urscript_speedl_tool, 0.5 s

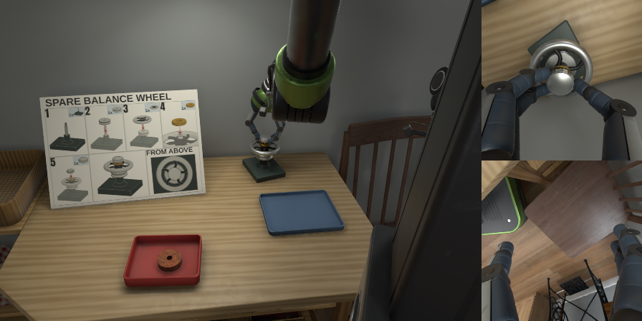R 493 520 770, 0 100 0, 37 0 93, 126, tips 0 -75 146, 12 74 147, -12 74 147. L 83 516 965, 1 100 -1, -96 1 28, 27, tips 0 22 144, 12 -23 146, -12 -22 146. Base. Camera 640, 1 53 85, 100 -2 0

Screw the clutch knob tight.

speedl(in_tool([0.000, 0.000, 0.000, 0.00, 0.00, 0.00]), a=5) # right
rq_move(0) # right
set_thumb([0.000, 0.000, 0.000]) # right
set_index([0.000, 0.000, 0.000]) # right
set_middle([0.000, 0.000, 0.000]) # right
speedl(in_tool([-0.002, 0.000, 0.000, -0.01, 0.00, 1.54]), a=5) # left
rq_move(197) # left
set_thumb([0.000, 0.035, 0.012]) # left
set_index([0.000, -0.031, 0.009]) # left
set_middle([0.000, -0.027, 0.006]) # left
set_base([0.000, 0.000, 0.000])
